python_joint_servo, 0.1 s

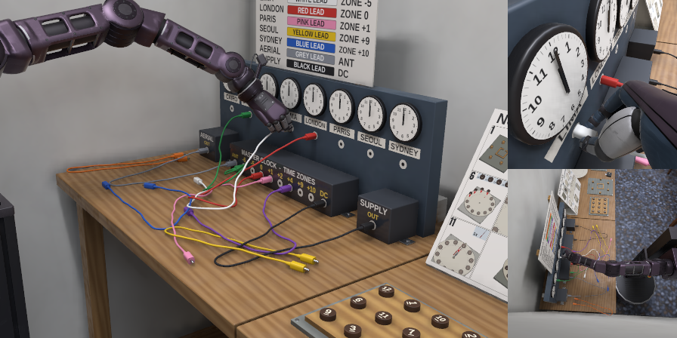R joints -32 106 -97 56 25 21 -86, -60 -809 140, 20 -63 -75, -97 -2 -24, 2, tips 10 29 104, 13 48 107, 6 38 53, -8 36 47, -19 35 43. Torso joints 632. Base. Camera -1145 117 492, 76 -58 -31, -61 -80 0
arm.servo_j([-0.561, 1.858, -1.697, 0.972, 0.441, 0.370, -1.499])
arm.gripper.move(0.002)
arm.move_thumb(0.010, 0.029, 0.104)
arm.move_index(0.013, 0.048, 0.107)
arm.move_middle(0.006, 0.038, 0.053)
arm.move_ring(-0.008, 0.036, 0.047)
arm.move_little(-0.019, 0.035, 0.043)
torso.move(0.632)
base.move(0.000, 0.000, 0.000)

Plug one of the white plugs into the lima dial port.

arm.servo_j([-0.577, 1.842, -1.684, 0.932, 0.435, 0.382, -1.483])
arm.gripper.move(0.000)
arm.move_thumb(0.016, 0.054, 0.093)
arm.move_index(0.019, 0.020, 0.092)
arm.move_middle(0.006, 0.038, 0.054)
arm.move_ring(-0.009, 0.036, 0.047)
arm.move_little(-0.019, 0.035, 0.042)
